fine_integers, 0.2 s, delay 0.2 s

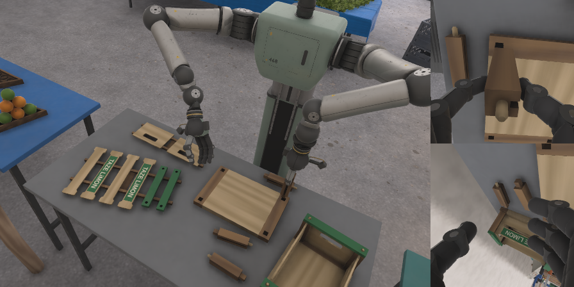R 579 -126 1008, 58 47 -66, -81 25 -53, 53, tips 0 -36 145, 23 35 146, 0 35 147, -23 35 147. L 435 186 957, 0 -1 -100, 100 1 0, 22, tips 0 21 144, 23 -85 142, 0 -19 146, -23 -85 142. Base. Camera 1241 265 1827, -65 -32 -69, -49 87 6
57942,-12555,100776,-15394,17031,-540,5350,0,-3646,14530,2303,3464,14649,0,3473,14666,-2303,3459,14669,43510,18642,95729,22064,22273,-64,2245,0,2092,14386,2303,-8514,14231,0,-1923,14579,-2303,-8517,14229,0,0,0

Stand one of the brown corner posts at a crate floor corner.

57953,-12617,100809,-15373,17044,-550,5319,0,-3640,14539,2303,3460,14652,0,3454,14662,-2303,3486,14671,43400,18786,94986,22136,22209,-41,754,0,-470,13171,2303,-8483,14249,0,1930,12417,-2303,-8483,14249,-3,-1,5
